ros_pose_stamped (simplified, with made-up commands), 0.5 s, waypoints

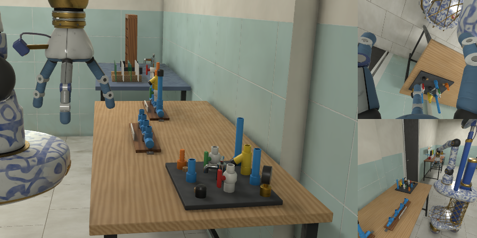R 272 -207 1070, 0 0 -100, 0 100 0, 142, tips 0 -82 147, 71 41 147, -71 41 147. Base. Camera 386 -1043 1259, 11 96 -25, 99 -10 3
pose: {position: {x: 0.2716, y: -0.2066, z: 1.0700}, orientation: {x: 0.000, y: 1.000, z: 0.000, w: 0.001}}
gripper: {position: 0.1421}
thumb: {thumb_x: 0.0000, thumb_y: -0.0818, thumb_z: 0.1467}
index: {index_x: 0.0707, index_y: 0.0408, index_z: 0.1467}
middle: {middle_x: -0.0707, middle_y: 0.0408, middle_z: 0.1467}
base: {forward: 0.0000, left: 0.0000, turn_left: 0.000}

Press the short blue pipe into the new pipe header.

pose: {position: {x: 0.2722, y: -0.2076, z: 1.0697}, orientation: {x: 0.000, y: 1.000, z: 0.000, w: 0.000}}
base: {forward: 0.0235, left: 0.1057, turn_left: -0.175}
